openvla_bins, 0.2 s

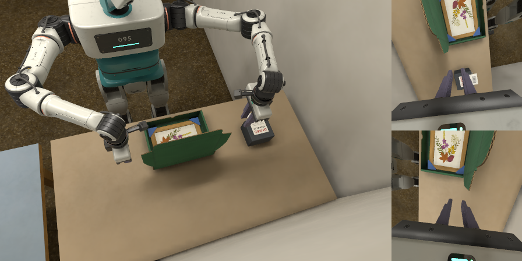R -257 93 909, -10 39 91, 29 89 -35, 29. L 197 -41 959, -10 40 91, -23 -90 37, 26. Base. Camera 1959, 10 -40 -91

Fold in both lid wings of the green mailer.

142 136 125 128 128 128 58 120 153 147 129 124 118 53 128 128 128
